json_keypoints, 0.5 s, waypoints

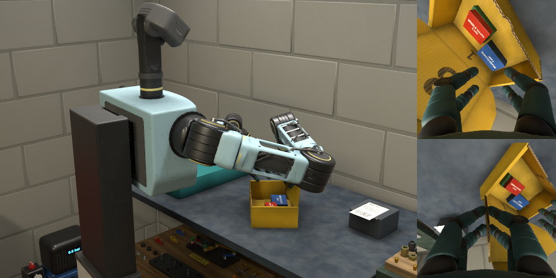R 520 -69 1028, 33 11 -94, -3 99 11, 0, tips 19 -7 131, 19 7 131, -19 8 130, -19 -6 131. L 567 120 983, 43 -34 -83, -13 89 -43, 43, tips 19 37 131, 19 -21 131, -19 -22 131, -19 38 131. Base. Camera -580 -1222 1669, 53 79 -30, 83 -56 -1
{"right": {"points": [480.3, -82.1, 1141.1, 519.9, -78.6, 1027.4, 519.3, -58.8, 1029.6], "thumb": [18.7, -6.7, 130.9], "index": [18.6, 7.5, 130.8], "middle": [-18.6, 8.3, 130.0], "ring": [-18.6, -6.2, 130.8]}, "left": {"points": [515.4, 160.9, 1083.3, 563.1, 147.6, 969.7, 571.1, 91.8, 996.7], "thumb": [18.7, 37.4, 131.0], "index": [18.6, -21.3, 131.2], "middle": [-18.6, -21.8, 131.3], "ring": [-18.6, 37.8, 130.9]}, "base": [0.0, 0.0, 0.000]}

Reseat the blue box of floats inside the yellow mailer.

{"right": {"points": [461.7, -67.2, 1134.4, 511.4, -72.6, 1024.9, 511.0, -52.6, 1025.6], "thumb": [18.7, 1.4, 127.0], "index": [18.6, -5.1, 124.8], "middle": [-18.6, -3.4, 124.3], "ring": [-18.6, 2.2, 127.5]}, "left": {"points": [524.6, 209.9, 1091.9, 583.4, 179.6, 989.2, 570.7, 138.0, 1004.5], "thumb": [18.7, 23.7, 130.1], "index": [18.6, -13.8, 129.2], "middle": [-18.6, -13.8, 129.4], "ring": [-18.6, 22.2, 130.1]}}
